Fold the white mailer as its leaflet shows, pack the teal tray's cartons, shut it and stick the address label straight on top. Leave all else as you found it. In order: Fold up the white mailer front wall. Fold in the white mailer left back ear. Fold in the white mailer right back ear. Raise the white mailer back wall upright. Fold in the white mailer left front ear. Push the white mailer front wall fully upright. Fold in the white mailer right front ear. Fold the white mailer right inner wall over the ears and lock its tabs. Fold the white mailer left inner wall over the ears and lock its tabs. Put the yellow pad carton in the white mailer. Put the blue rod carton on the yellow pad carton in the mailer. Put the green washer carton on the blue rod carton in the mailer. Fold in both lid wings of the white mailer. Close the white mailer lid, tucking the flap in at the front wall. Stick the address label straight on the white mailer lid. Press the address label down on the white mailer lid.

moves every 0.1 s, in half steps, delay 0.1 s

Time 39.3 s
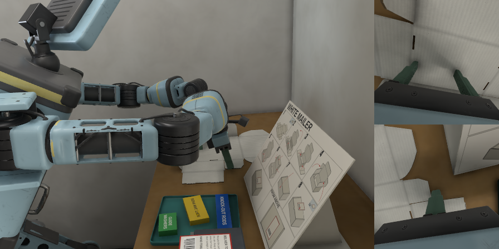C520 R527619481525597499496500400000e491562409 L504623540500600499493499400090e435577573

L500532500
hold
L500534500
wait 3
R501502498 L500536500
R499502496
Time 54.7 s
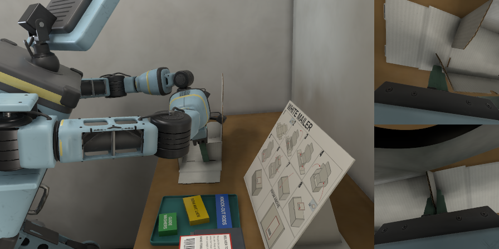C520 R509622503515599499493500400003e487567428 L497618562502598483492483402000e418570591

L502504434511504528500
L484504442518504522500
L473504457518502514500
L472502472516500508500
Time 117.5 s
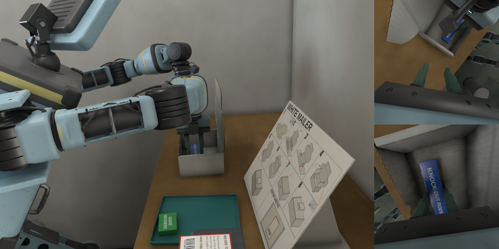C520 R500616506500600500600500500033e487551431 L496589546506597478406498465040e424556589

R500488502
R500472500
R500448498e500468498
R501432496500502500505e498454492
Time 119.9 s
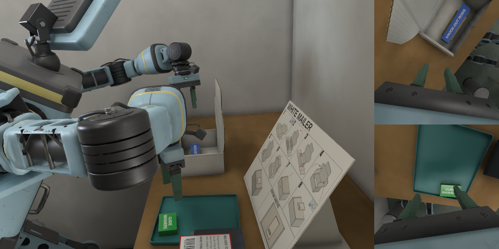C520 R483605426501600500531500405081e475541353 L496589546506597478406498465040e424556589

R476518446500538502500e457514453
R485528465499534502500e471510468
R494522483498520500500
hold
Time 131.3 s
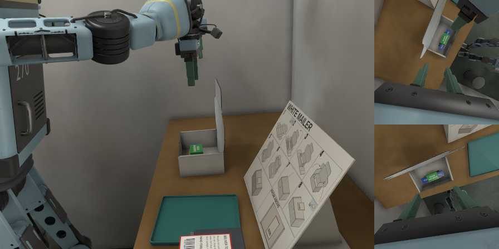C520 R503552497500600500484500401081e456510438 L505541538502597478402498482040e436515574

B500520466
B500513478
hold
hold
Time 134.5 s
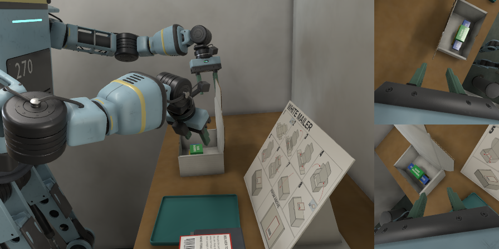C520 R503585462524581554582513444051e435540379 L517576549506595469402501482049e438529583

R536480495510468483500
R536480495509468485500
R536480495509468485500
R532482496509472485500
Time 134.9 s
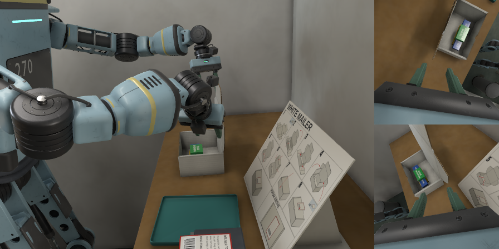C520 R512581461517573566595505469051e438539383 L517576549506595469402501482049e438529583

R520488497506482490500
R506496500
hold
R500500500
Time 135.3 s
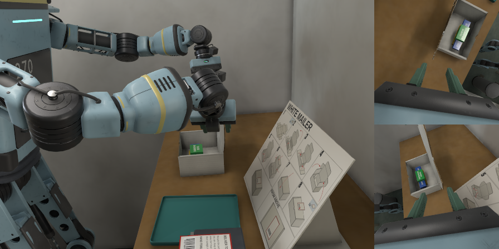C520 R517578460513569571599499483051e440538388 L517576549506595469402501482049e438529583

hold
L502500500
Le499516488
Le500526482
Le500526482
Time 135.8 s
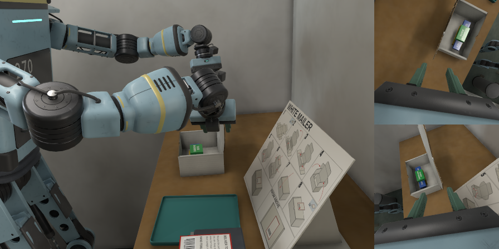C520 R517578460513569571599499483051e440538388 L517576549506595469402501482049e438530582

Le500524482
Le499522480
Le500520482
hold
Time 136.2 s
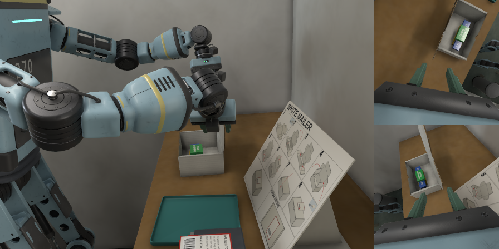C520 R517578460513569571598499483051e440538388 L517576549506595469402501482049e438536578

hold
hold
hold
hold
R500510510500500502497 L502510491
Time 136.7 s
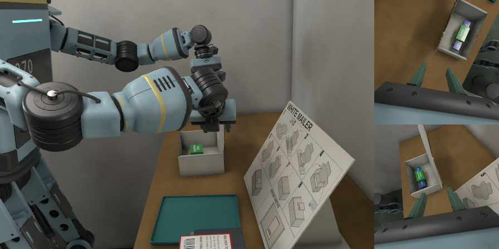C520 R517578460513569571598499483051e440538388 L517576549506595469402501482049e438537577

R502520518500498502491 L504518483500500502493
R505522521 L505522478500502502500
R507520519500498500494 L505520480500504500495
R505520519500498500500 L505520480
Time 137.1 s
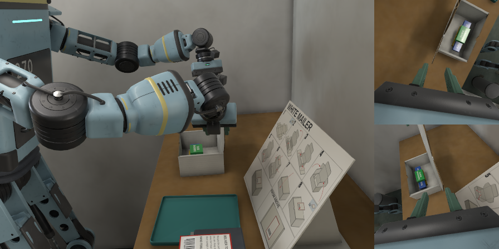C520 R517581463512569571599500484042e441540391 L517578547505595470402500483042e439538574

R503520520500498500494 L505520480500502500493
R505518521500498500500 L505520480
R505518519500496500500 L506518482500502500500
R503512512 L504512491
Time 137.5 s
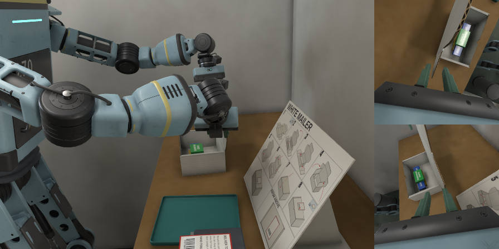C520 R519585468511569571599500485030e442540397 L519583542505595469401500485030e440539571

hold
hold
R500500500500500500470 L500498500500500500470
hold
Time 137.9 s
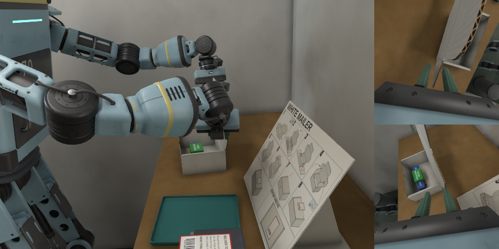C520 R519587469510569572599500486030e443541400 L519585540504595469401500485030e441539569

hold
hold
hold
hold
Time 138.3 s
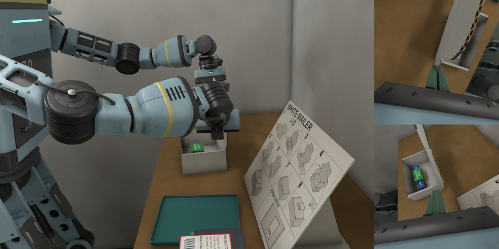C520 R519587469509569572599500487000e443541400 L519585540504595469401500485002e441538569

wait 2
R494500501498516500500 L496500499500486500504
R489500505498532500500e479512450 L491500496500470500500
R484502504500536500500e477510448 L486500495500464500500
R484500504500534500500 L486500493500464500500
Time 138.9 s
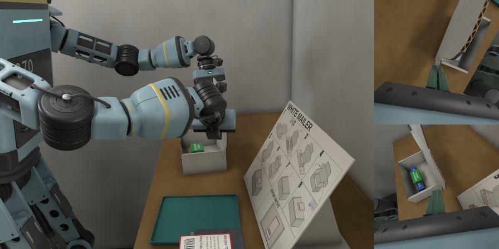C520 R518587470518570569597500475000e441542394 L518585540507595470403500475002e439541571

R485502506500536500500 L488500495502464500500
R487500507500536500500 L490500494500464500500
R489500507500536500500 L490500494500464500500
R490500509500536500500 L492500492500464500500
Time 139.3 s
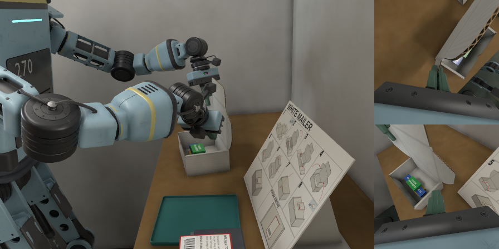C520 R515587471536570562587500450000e437543387 L515585539515595473414500450002e434546574

R488500511500536500500 L491502490500464500500
R490498511500536500500 L491500490500464500500
R490500509502536500500 L489500490500464500500
R490500509502536500500 L492500492501464498500
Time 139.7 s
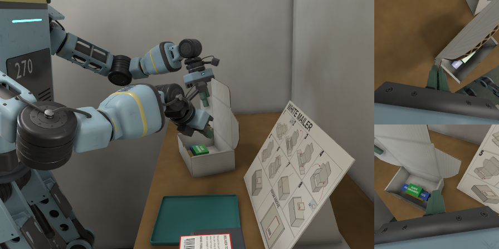C520 R512587473551570550570500429000e434547387 L513585537522595478431500428002e431551574

R492500510500536498500 L493500489501464498500
R493500514500536498500 L493502489500464498500
R495500514501536498500e495524538 L493502489500464498500
R495502512501538498500e496522542 L493502487497464497500
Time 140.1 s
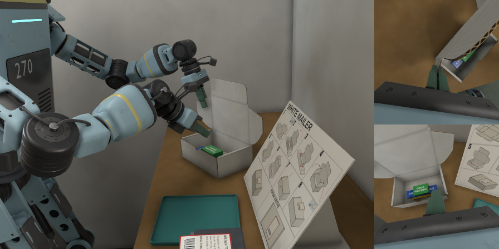C520 R510587475562569537551500414000e432554393 L512585535527595485450501414002e428554573

R493502512499536496500 L493502487497466497500
R491502515499534496500 L495502487497466495500
R493502514501536496500 L494504485496466493500
R493504512502536493500 L494506485496466491500
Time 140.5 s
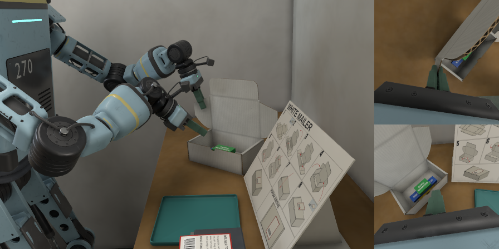C520 R509587478571567519526499403000e431559403 L510585533532595493475502403002e427558569

R493502512501534489500 L492506485495468487500
R493506512501530487500 L492508485494470485500
R490510511503524481500 L489514488493476479500
R485514508503516472500e479520516 L484520492493484471500
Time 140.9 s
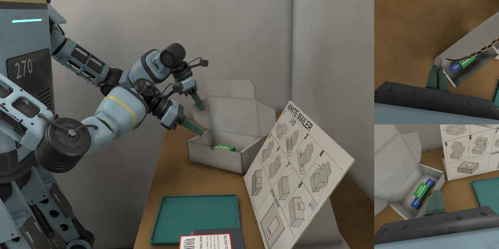C520 R507588481579562498497500400000e428563415 L508585530540592503504502400002e424562566

R484518504502508467500e478520501 L480526493496494466504
R486520501500502465500e476522494 L483532496496500466500
R487522499500498465500e477520489 L483536498496504466500
R487520497498494466500 L482536500499508469500
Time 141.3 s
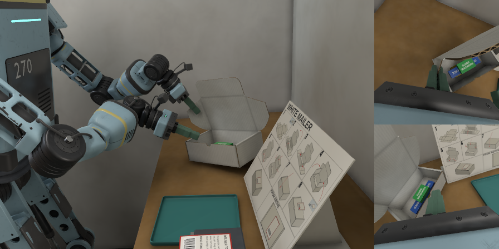C520 R503592482591541492489504401000e423568416 L504588529562578506512498401003e412570569

R488518495494490467500 L484538502503514472500
R492520494493486471500 L486536501507516478500
R497510497496490483500 L490530500507512488500
hold
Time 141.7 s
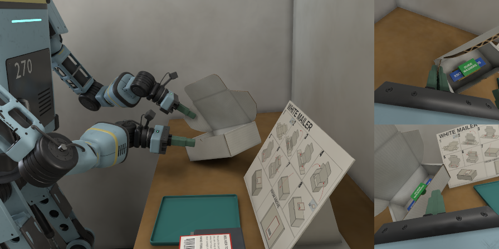C520 R500596482598520496496502400000e419571413 L501591530578562502506497400003e398574576

hold
hold
hold
hold
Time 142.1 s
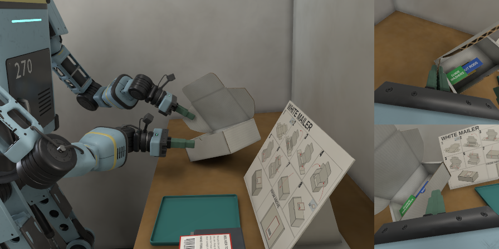C520 R500597481599515499499501400000e419571412 L500592530581559500502497400003e396574577

R504500499
hold
hold
hold
